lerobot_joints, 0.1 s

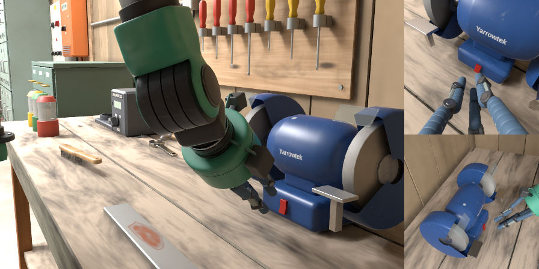R joints -60 2 58 102 108 42 -29, 165 614 62, -34 69 -64, 33 72 61, 23. Torso joints 161. Camera 710 192 297, -86 48 -18, 49 87 0
{"j1.pos": -60.0, "j2.pos": 2.1, "j3.pos": 58.2, "j4.pos": 101.6, "j5.pos": 108.0, "j6.pos": 42.3, "j7.pos": -29.5, "grip.pos": 18, "t1.pos": 161.0}

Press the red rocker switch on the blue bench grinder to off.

{"j1.pos": -56.7, "j2.pos": -0.9, "j3.pos": 55.8, "j4.pos": 105.7, "j5.pos": 103.0, "j6.pos": 42.9, "j7.pos": -26.8, "grip.pos": 40, "t1.pos": 161.0}
